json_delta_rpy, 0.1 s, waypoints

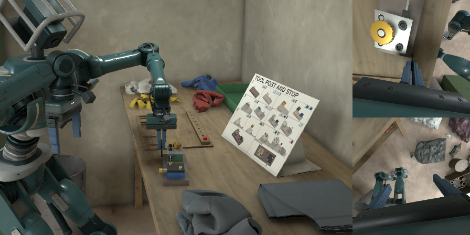R 290 -331 1059, 0 0 -100, 0 -100 0, 110. L 402 184 852, 0 0 -100, -96 -28 0, 5. Base. Camera 857 -1369 1519, -24 92 -32, 97 25 0

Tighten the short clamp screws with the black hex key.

{"left": {"position": {"x": -0.6, "y": 0.1, "z": 22.0}, "rotation": {"roll": 0.0, "pitch": 0.4, "yaw": -0.1}, "grip": 0.04}, "base": {"forward": 0.4, "left": 0.2, "turn_left": 0.0}}
